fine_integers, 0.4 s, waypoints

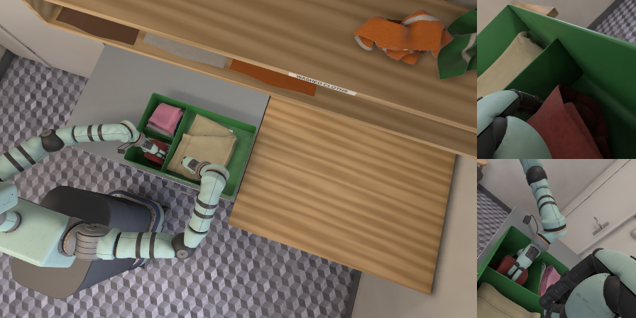R 438 -445 1043, 5 17 -98, 30 94 17, 0, tips 10 36 103, 18 41 105, 3 42 106. L 464 -209 802, -9 6 -99, -1 100 6, 81, tips 13 13 102, 18 -92 103, 3 -92 104. Base. Camera 322 -680 2073, 19 7 -98, 34 -94 0
43823,-44484,104322,4750,30681,2681,0,951,3601,10280,1800,4105,10501,278,4233,10574,46445,-20875,80247,225,-30517,-969,8060,1253,1332,10165,1775,-9211,10252,302,-9236,10387,0,0,0

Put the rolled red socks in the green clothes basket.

43820,-44506,104317,4751,30679,2683,0,880,3794,10200,1772,3932,10525,313,4114,10552,46431,-20809,93092,227,-30518,-972,8060,1243,1375,10186,1768,-9232,10244,309,-9258,10382,-6,-8,1
